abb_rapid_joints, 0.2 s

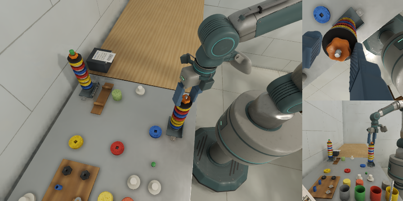R joints -32 3 113 0 64 -103, 382 223 241, 0 0 -100, -70 -71 0, 47. Torso joints 89. Camera 384 591 714, 21 -51 -83, -90 -44 4
MoveAbsJ [-32.3,3.0,113.0,0.1,63.9,-103.4], vmax, fine, tool0;
g_MoveTo 47.2;
Set_torso [89.3];

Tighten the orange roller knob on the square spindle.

MoveAbsJ [-31.7,3.7,112.1,-0.4,64.0,-127.2], vmax, fine, tool0;
